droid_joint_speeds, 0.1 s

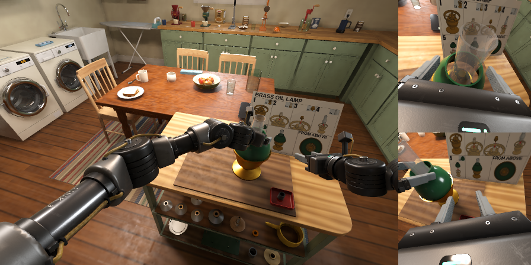R joints 22 47 -7 124 -69 -49 -83, 571 -361 249, 82 10 -57, 12 -99 0, 50. L joints 70 -10 -79 58 -24 -37 -97, 696 -213 239, 68 -51 -53, -60 -80 0, 105. Torso joints 820. Camera 135 2 725, 76 2 -65, 2 -100 0

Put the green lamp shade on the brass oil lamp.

[0.01, -0.01, -0.01, -0.01, 0.00, 0.00, -0.01, 0.55, -0.01, 0.12, 0.03, 0.26, -0.07, -0.13, 0.07, 0.04, 0.000]
